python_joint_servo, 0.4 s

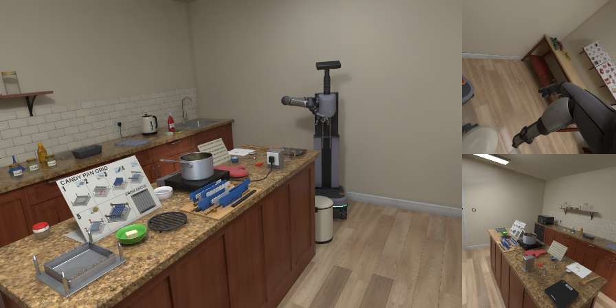R joints 110 57 71 115 -57 -54 -44, 415 -58 134, 1 0 -100, 0 100 0, 81, tips 13 -11 103, 20 89 104, 5 90 105, -8 34 56. Torso joints 827. Base. Camera 3300 -123 657, -93 -26 -26, -24 97 -8
arm.servo_j([1.917, 0.990, 1.236, 2.004, -0.992, -0.939, -0.761])
arm.gripper.move(0.081)
arm.move_thumb(0.013, -0.011, 0.103)
arm.move_index(0.020, 0.089, 0.104)
arm.move_middle(0.005, 0.090, 0.105)
arm.move_ring(-0.008, 0.034, 0.056)
torso.move(0.827)
base.move(0.000, 0.000, 0.000)

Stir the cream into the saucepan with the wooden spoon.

arm.servo_j([1.917, 0.986, 1.235, 2.003, -0.992, -0.938, -0.758])
arm.move_index(0.020, 0.090, 0.104)
arm.move_middle(0.005, 0.089, 0.105)
arm.move_ring(-0.009, 0.034, 0.056)
base.move(-0.028, -0.106, 0.090)
